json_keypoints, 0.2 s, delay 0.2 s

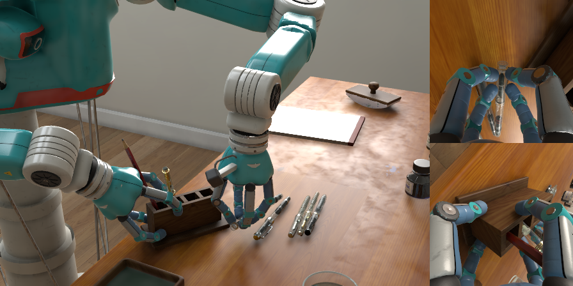R 397 233 40, -14 72 -68, 61 60 52, 48, tips 0 -31 123, 30 0 122, 0 31 123, -30 0 123. L 438 355 34, 1 -9 -100, -12 -99 9, 17, tips 0 15 122, 13 0 122, 0 -15 122, -15 0 123. Camera 1190 103 555, -87 24 -44, 28 96 -2
{"right": {"points": [414.1, 146.2, 121.5, 376.9, 212.2, 22.5, 418.0, 253.2, 57.6], "thumb": [0.0, -30.6, 122.5], "index": [29.8, 0.0, 122.3], "middle": [0.0, 30.7, 122.9], "ring": [-30.4, 0.0, 122.5]}, "left": {"points": [436.7, 365.4, 153.4, 435.9, 336.4, 35.5, 440.4, 373.1, 32.3], "thumb": [0.0, 15.2, 121.7], "index": [13.1, 0.0, 121.9], "middle": [0.0, -15.3, 121.7], "ring": [-15.4, 0.0, 123.0]}}

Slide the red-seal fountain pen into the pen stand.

{"right": {"points": [413.9, 146.2, 121.6, 381.1, 216.6, 26.3, 413.5, 248.7, 53.8], "thumb": [0.0, -21.0, 119.5], "index": [12.8, 4.0, 116.4], "middle": [0.0, 11.7, 116.9], "ring": [-12.4, 4.0, 115.5]}, "left": {"points": [420.2, 406.5, 211.7, 427.0, 343.7, 109.1, 432.6, 363.1, 100.0], "thumb": [0.0, 6.2, 117.3], "index": [-1.4, 0.0, 113.9], "middle": [0.0, -1.0, 114.5], "ring": [3.6, 0.0, 112.0]}}
